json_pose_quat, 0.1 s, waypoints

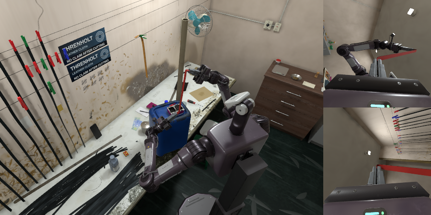R 411 90 1039, 0 88 48, 0 48 -88, 2. L 413 162 713, 0 -85 52, 0 52 85, 2. Base. Camera -425 662 1706, 65 -31 -69, -42 -91 1
{"right": {"position": [0.411, 0.090, 1.039], "rotation": [0.859, -0.511, 0.000, -0.003], "gripper": 0.002}, "left": {"position": [0.413, 0.162, 0.713], "rotation": [0.873, 0.488, 0.000, 0.000], "gripper": 0.002}, "base": [0.000, 0.000, 0.000]}

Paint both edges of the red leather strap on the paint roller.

{"right": {"position": [0.412, 0.090, 1.040], "rotation": [0.859, -0.512, 0.000, -0.005], "gripper": 0.000}, "left": {"position": [0.413, 0.163, 0.713], "rotation": [0.872, 0.489, -0.001, 0.002], "gripper": 0.000}}
